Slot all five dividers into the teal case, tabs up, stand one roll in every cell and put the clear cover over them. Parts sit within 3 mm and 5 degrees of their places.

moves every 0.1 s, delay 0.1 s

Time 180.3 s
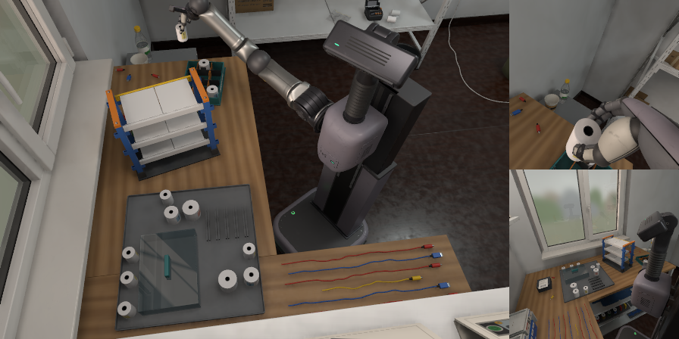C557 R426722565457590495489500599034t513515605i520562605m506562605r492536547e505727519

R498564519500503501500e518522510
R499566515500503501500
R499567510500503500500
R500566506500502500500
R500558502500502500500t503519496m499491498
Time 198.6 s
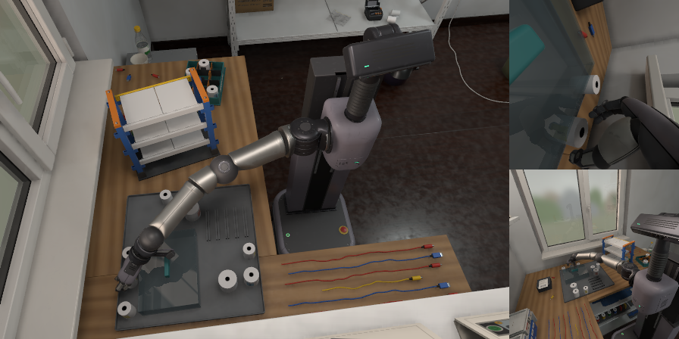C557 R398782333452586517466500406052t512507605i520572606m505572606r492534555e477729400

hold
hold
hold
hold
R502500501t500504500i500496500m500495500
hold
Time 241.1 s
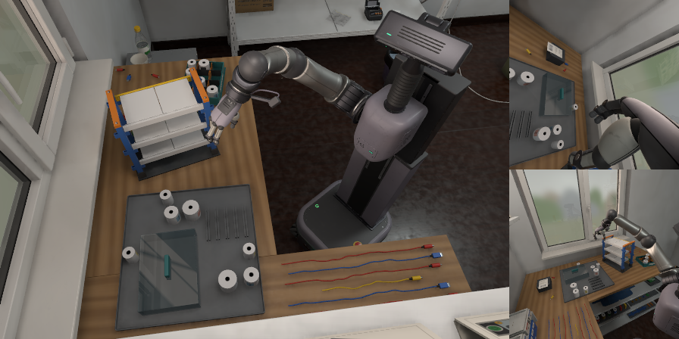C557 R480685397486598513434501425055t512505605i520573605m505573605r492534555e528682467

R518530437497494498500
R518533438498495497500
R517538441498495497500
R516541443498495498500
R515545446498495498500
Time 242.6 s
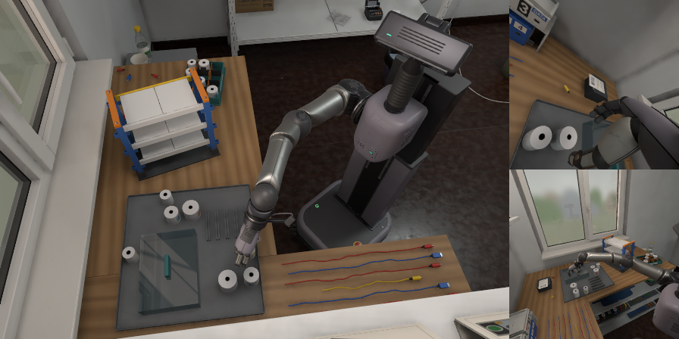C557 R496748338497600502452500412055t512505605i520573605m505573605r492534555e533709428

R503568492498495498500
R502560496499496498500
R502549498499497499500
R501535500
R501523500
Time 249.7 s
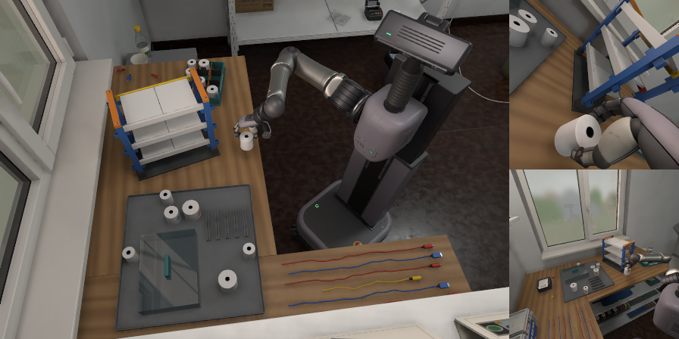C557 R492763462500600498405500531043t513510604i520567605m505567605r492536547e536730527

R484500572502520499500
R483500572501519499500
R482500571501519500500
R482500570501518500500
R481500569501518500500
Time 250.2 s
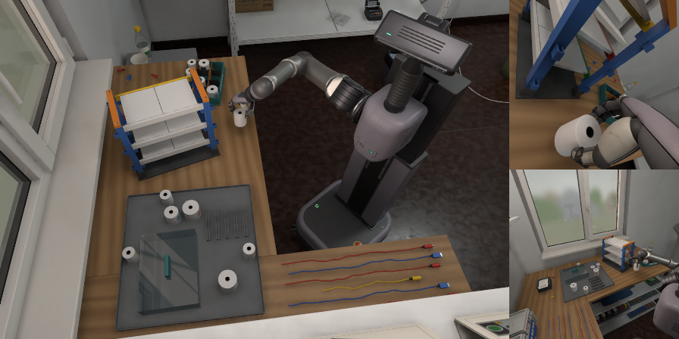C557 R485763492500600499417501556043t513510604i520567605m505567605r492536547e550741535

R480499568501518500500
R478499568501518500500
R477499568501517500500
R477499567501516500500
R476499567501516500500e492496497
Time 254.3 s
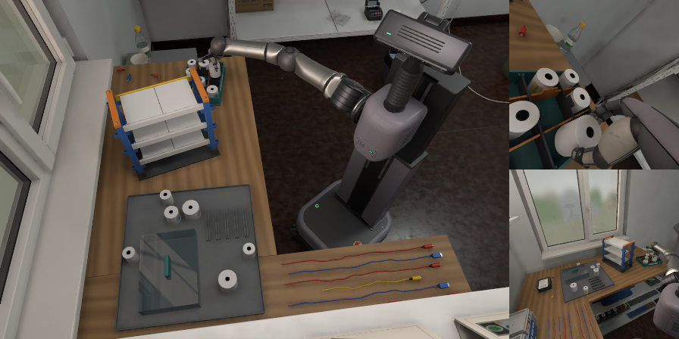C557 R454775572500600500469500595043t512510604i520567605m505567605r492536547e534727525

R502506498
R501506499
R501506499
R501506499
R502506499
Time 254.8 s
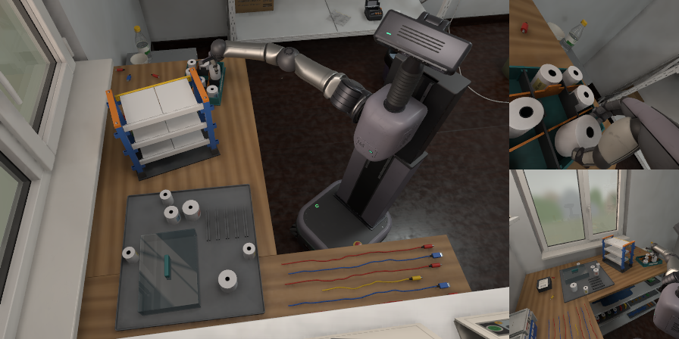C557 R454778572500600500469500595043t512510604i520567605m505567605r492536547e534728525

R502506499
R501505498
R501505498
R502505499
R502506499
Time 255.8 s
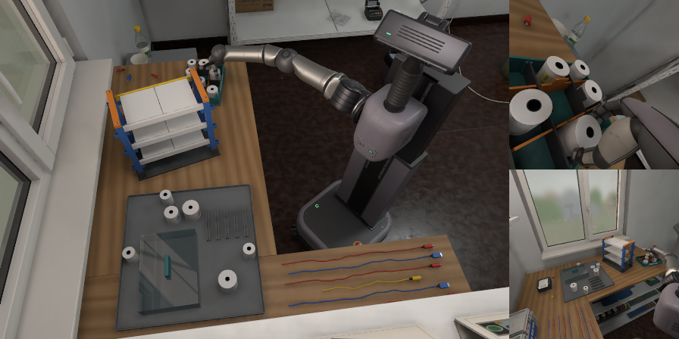C557 R454785572500600500469500595043t512510604i520567605m505567605r492536547e532728523

R502500499t502518497
hold
hold
hold
Rt501516498i499492499m500492498
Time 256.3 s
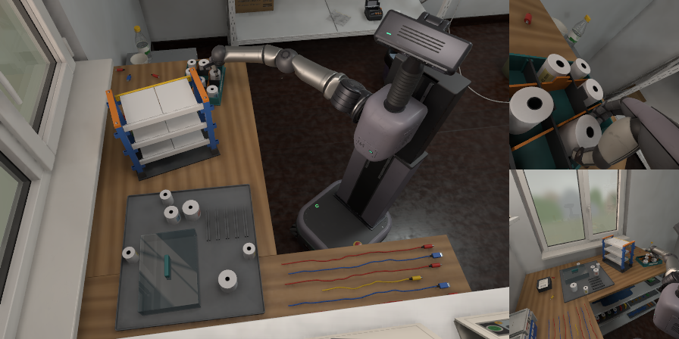C557 R454785572500600500469500595043t512510604i520567605m505567605r492536547e532728523

R501498499t500507500i499497500m500497500
Rt500499500i500501500m500501500
Rt500498500i500502500m500502500
Rt500497500i500503500m500503500
Rt500497500i500504500m500504500
Rt500496500i500505500m500505500r500499503
R501497499t500498500r500499504
R501489499r500499504
R503480496r500499505
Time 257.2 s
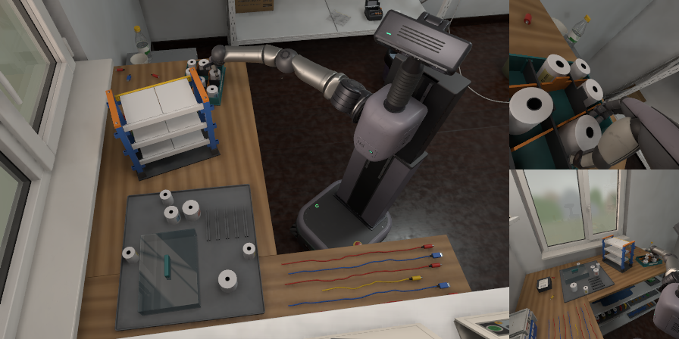C557 R454785572500600500469500595055t512505604i520573605m505573605r492535549e532728523

R509475486500498499500r500499504
R515472477500496500500r500499503
R521474466500494500500e538524527
R528479456501493501500r500500501e540525525
R533486447501492501500e541521522
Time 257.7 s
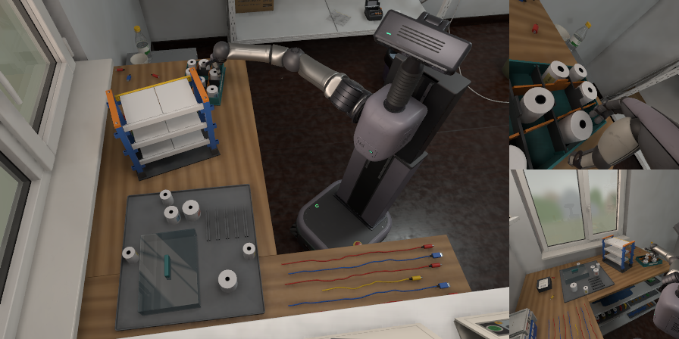C557 R457777566500600499465501594056t512505604i520574605m505574605r492534555e541733531

R535493441501491500500e537519517
R535497438500490500500
R534499436500489499500
R532500435499489499500
R531501435499489499500
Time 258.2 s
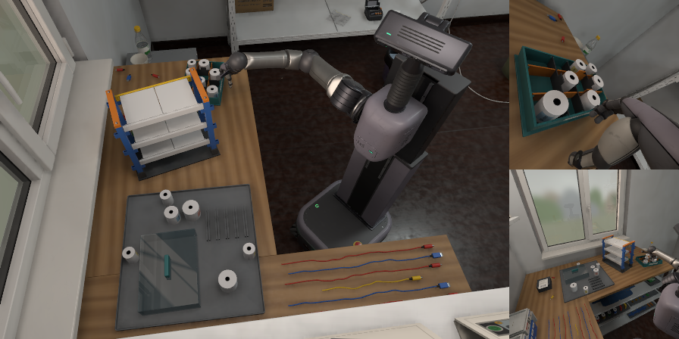C557 R471773543499600501453499588056t512505604i520574605m505574605r492534555e556741538

R529502434499489499500
R528502434499489498500
R526502433499489498500e495501498
R525502432499489498500e489499496
R524501432500489499500
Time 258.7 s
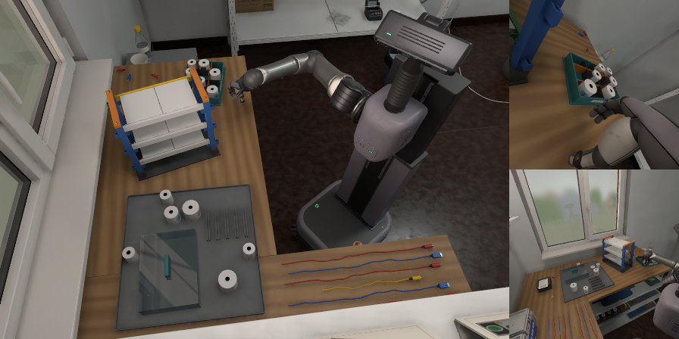C557 R483773516499600501440499580056t512505604i520574605m505574605r492534555e560742539

R523501432500489499500
R521500432500489499500
R519500432499489499500
R518500432499489499500
R517500432500490500500
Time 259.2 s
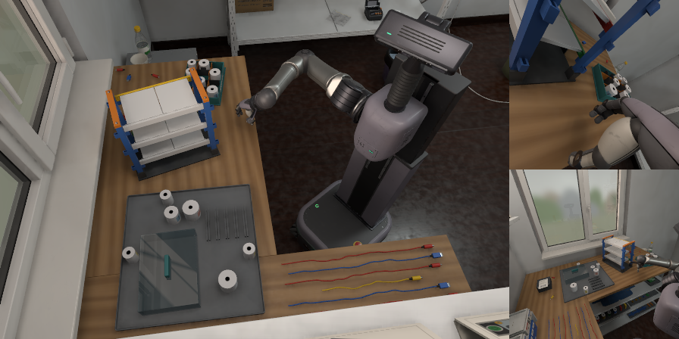C557 R492773488500600500428499570056t512505604i520574605m505574605r492534555e549738535

R515500431500490500500
R513500431500489500500
R512500431499489499500
R511499431499489499500
R509499431500490499500
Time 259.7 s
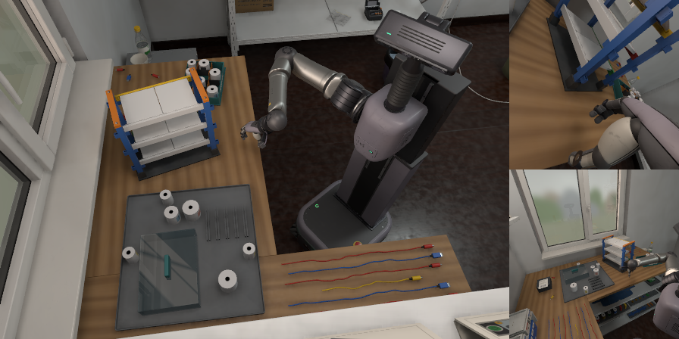C557 R498773459499600500418499558056t512505604i520574605m505574605r492534555e529723520

R508499430500489500500
R506499430500489500500
R506500430499489500500
R504499430499489500500
R502499430499489500500e493493437
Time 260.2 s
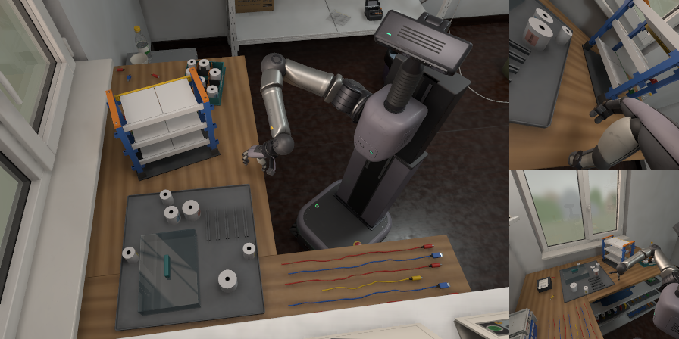C557 R500773430500600501411500545056t512505604i520574605m505574605r492534555e517709492

R501499430499489500500
R500500430499489500500
R498499430500490500500
R496499431500490500500
R495499431499489500500e511508445
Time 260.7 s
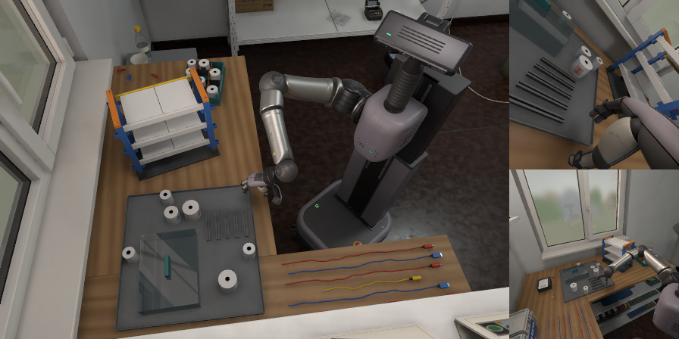C557 R500773401500600500405500531056t512505604i520574605m505574605r492534555e516707466

R494499431499489501500e514512447
R492500432499490501500e517516447
R491500433499490501500
R491503439500491501500
R492506449500492501500
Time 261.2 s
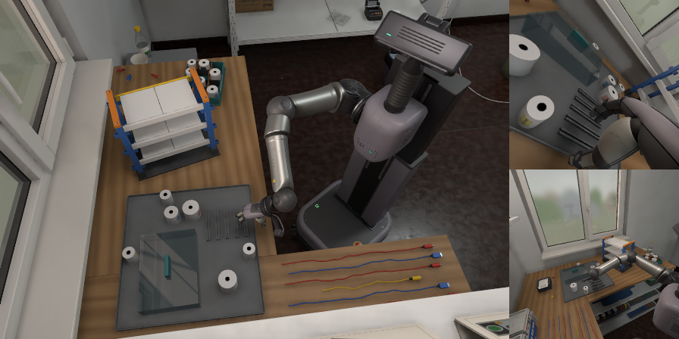C557 R497774372501600500401500517056t512505604i520574605m505574605r492534555e522711442

R493509463499494501500
R495510478
R497509490
R499505496500499500500
hold
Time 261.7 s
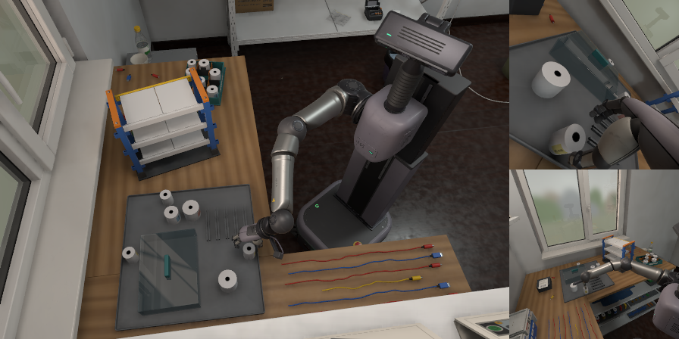C557 R495777357500600500400500509056t512505604i520574605m505574605r492534555e530718429

hold
hold
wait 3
R501499502
hold
R501499502
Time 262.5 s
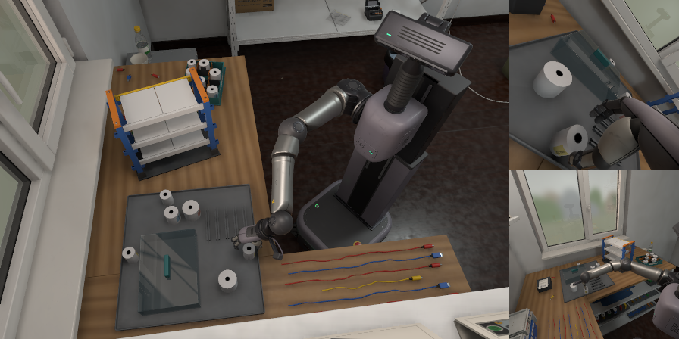C557 R495778357500600500400500508056t512505604i520574605m505574605r492534555e530718429

hold
hold
hold
R501504501t501503500i500499500m500499500
R501509501t501509500i500496500m500496499r500500499
R502515501t500503500i500498500m500498500r499500500
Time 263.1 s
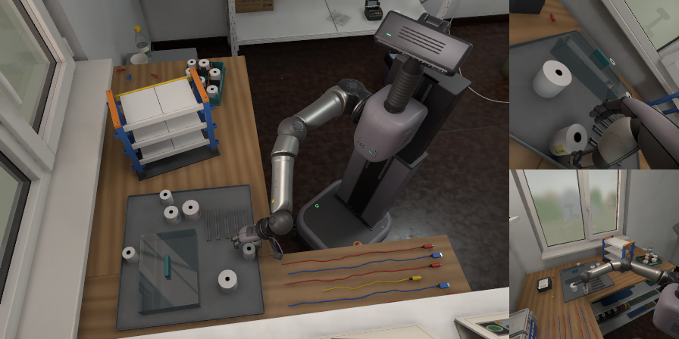C557 R495779357500600500400500508054t513506604i520573605m505573605r492534555e530718429

R502517500t500509500i500494500m500495500r500500499
R502515500t500497500i500501500m500501500r500500501
R502510500i500501500
R501505500
hold
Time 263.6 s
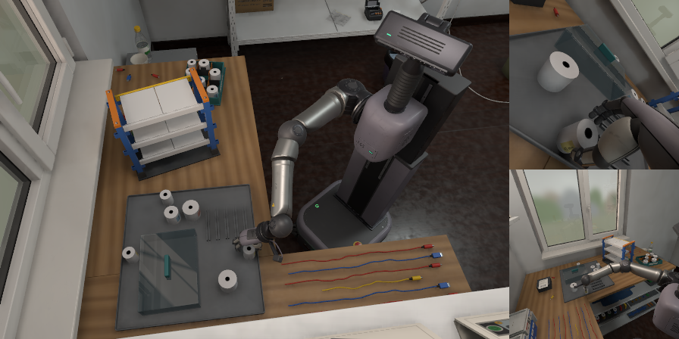C557 R495785357500600500400500508050t513509605i520571605m505571605r492534556e530721428

hold
hold
Rt500504500i500496500m500496500
R501500501t500505500i500495500m500495500
Rt500505500i500495500
Rt500504500i500495500m500495500
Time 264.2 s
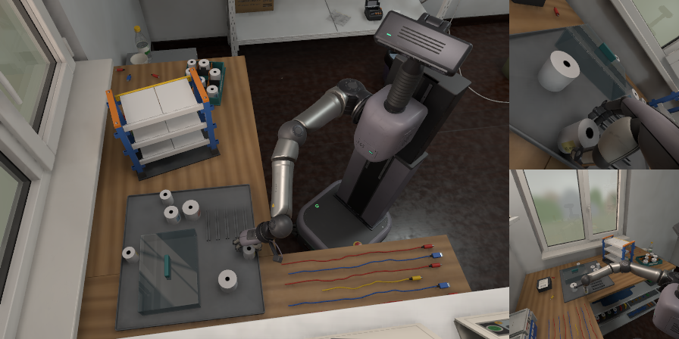C557 R495785357500600500400500508044t513511605i520567605m505568605r492534556e530721428

Rt500504500i500495500m500495500
R501499500t500504500i500495500
Rt500499500i500495500m500496500
Ri500501500m500496500
Rt500502500i500499500m501500500
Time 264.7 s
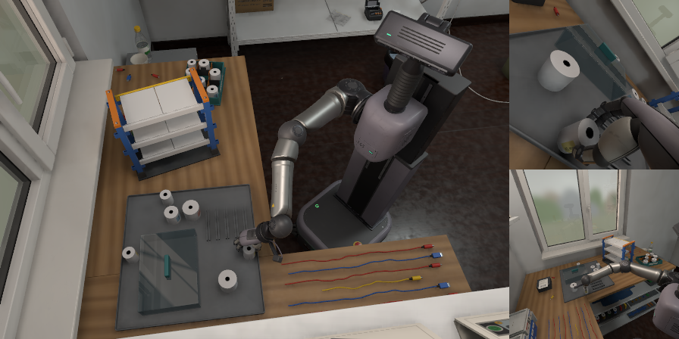C557 R495785357500600500400500508037t513512605i520562606m505563605r492534556e530721428

Rt500510499i499497500m500499500r500500499
Rt501516498i499492499m500496499r500500497
R501498500t501513498i499493499
R501489500t501513498i499491498m500493498e498499502
R501477500r500500498
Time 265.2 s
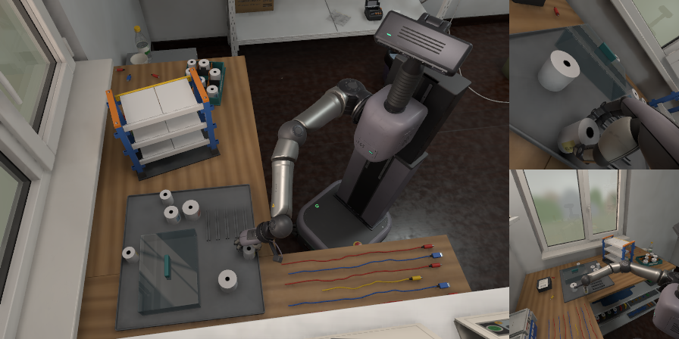C557 R495785357500600500400500508035t513515605i520562606m505563605r492534553e530721428

R501460500t501513497r500500498
R501447504t501514497r500500498
R504448518500502500500t501516497i499491498m500493498r500500498
R507457537500503500500t502518496i499490498m500492498r500500498e481467538
R510472553500504500500t502519496r500500498e475472551
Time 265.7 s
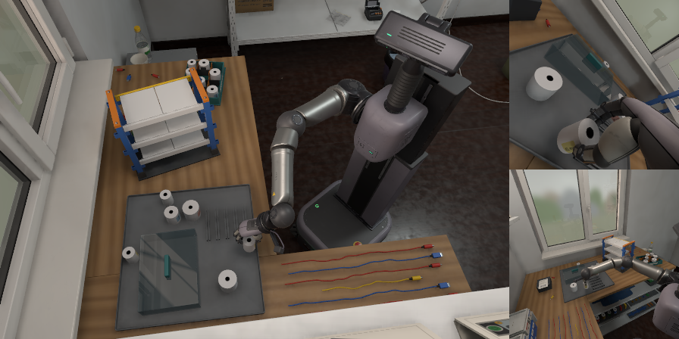C557 R495768360500600500400500509035t512514604i520562605m505562605r492534550e529713432

R512484563500505500500r500501498e475479558
R512493568500506500500
R511498570500506500500
R509499571501507499500
R508500571501507499500r500501499e489497562
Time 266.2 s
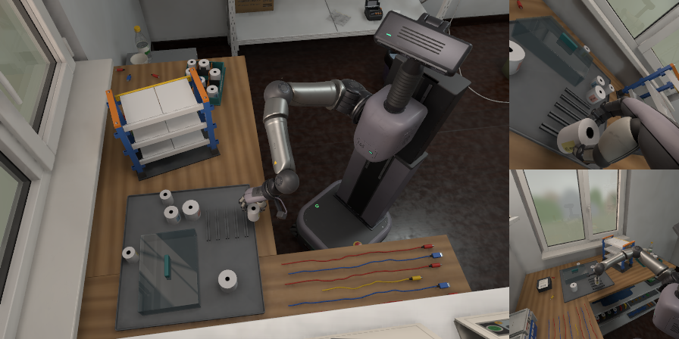C557 R499763386500600499401500516034t513514604i520561605m505562605r492535548e519704455

R506500571501507499500
R505500571501506500500
R503500571501506500500
R502500570500507500500
R500500570500507500500e511519569
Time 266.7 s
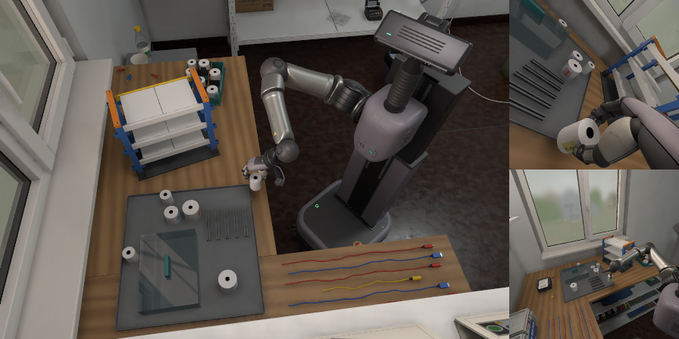C557 R500763416500600500403500525034t513514604i520561605m505562605r492536547e516703481

R498500570500507500500e516527570
R496500570501506500500
R494500569501507500500
R493500569501507499500
R491500568501507499500
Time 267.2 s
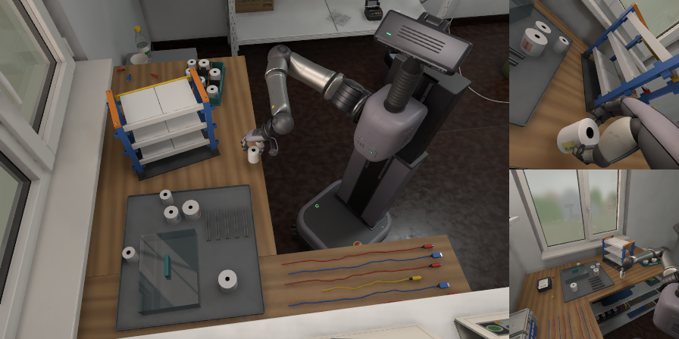C557 R498763446500600500406500535034t513514604i520561605m505562605r492536547e524714511

R489500568501506500500
R488500568500506500500
R486500568500507500500
R484500568501507500500
R481500567501507500500
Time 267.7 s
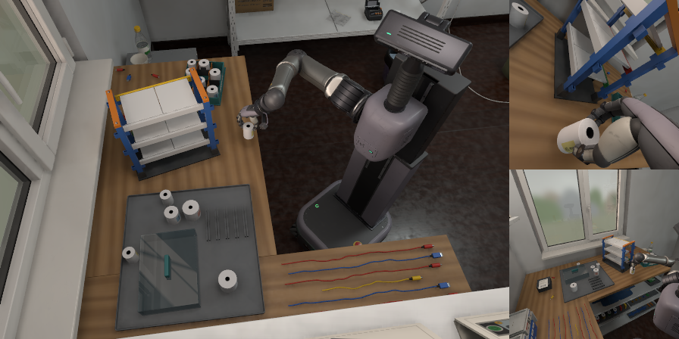C557 R493763474500600499410501543034t513514604i520561605m505562605r492536547e542735531

R480500566501507500500
R478500566501507500500
R477500566501507501500
R475499565501506501500
R474499564501506501500
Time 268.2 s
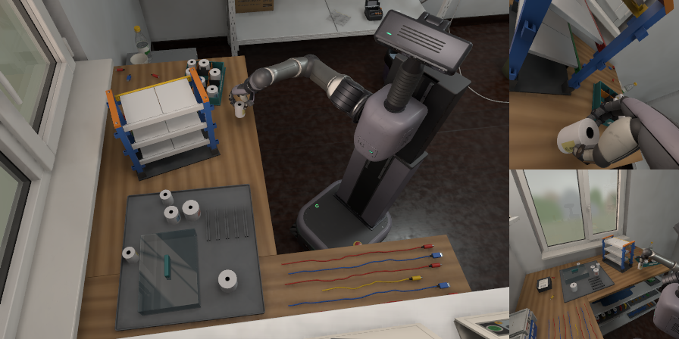C557 R484763503500600500414501552034t513514604i520561605m505562605r492536547e557746537

R472499563500506500500
R471499562500507500500
R469499561500507500500
R467499560501506501500e486493497
R465499559501506501500
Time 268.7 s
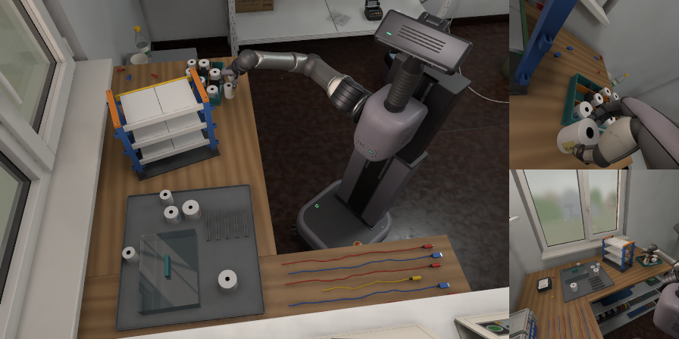C557 R471763529501600499420501559034t513514604i520561605m505562605r492536547e559746538

R464499558501506501500
R464503557501506501500
R465508552501506501500
R473517540
R482523525501503501500
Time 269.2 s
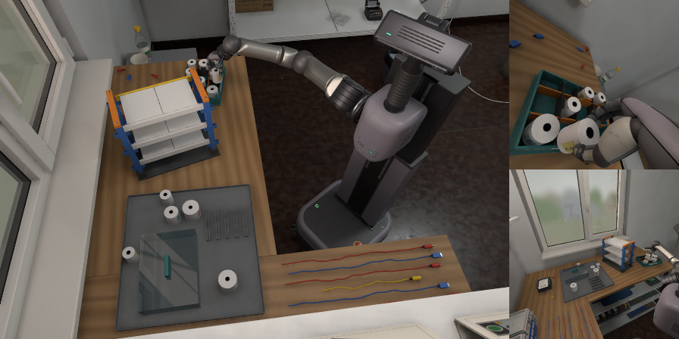C557 R457765554501600500425501566034t513514604i520562605m505562605r492536547e549739535

R491523512
R496517504
R499510500
hold
hold
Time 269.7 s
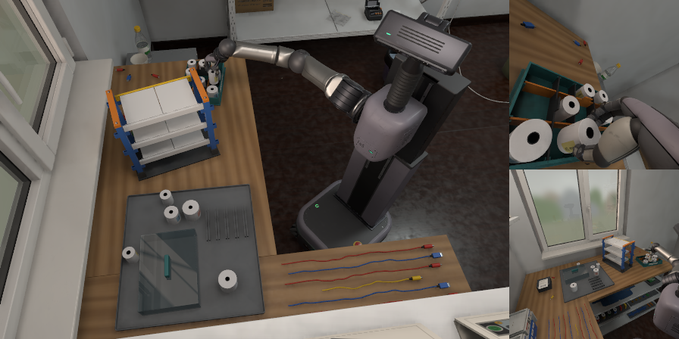C557 R453773559500600500426500567034t513514604i520561605m505562605r492536547e546737533

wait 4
R500498498
hold
hold
R500499498
R500500497
hold
R500501498
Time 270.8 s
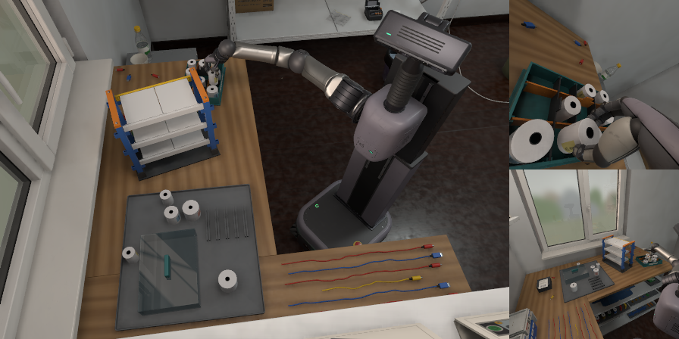C557 R453774558500600500426500567034t513514604i520561605m505562605r492536547e546737533

R501503499
R501504499
R501506499
R501506499t503518496m499491497
R501506499
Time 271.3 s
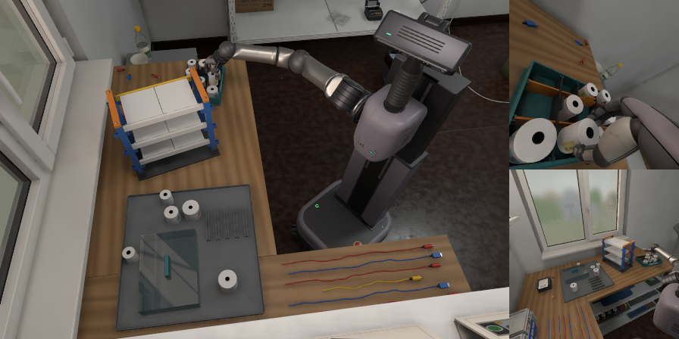C557 R453776558500600500426500567034t513514604i520561605m505562605r492536547e546737533

R501506499
R501506499
R501506499
R500507499
R500507500t500518497m500492498
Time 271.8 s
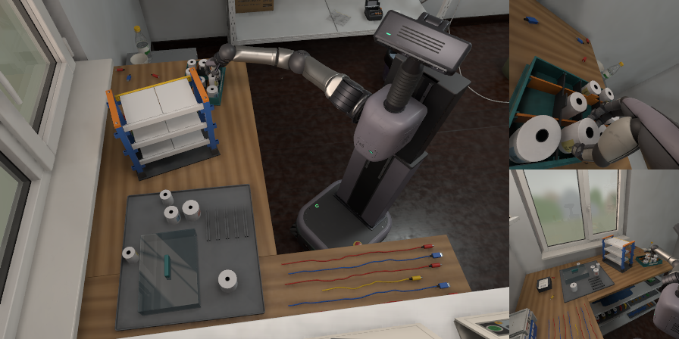C557 R453779558500600500426500567034t514514604i520562605m504561605r492536547e546738533

R500506499
R501506499
R501506499
R501506499
R501506500
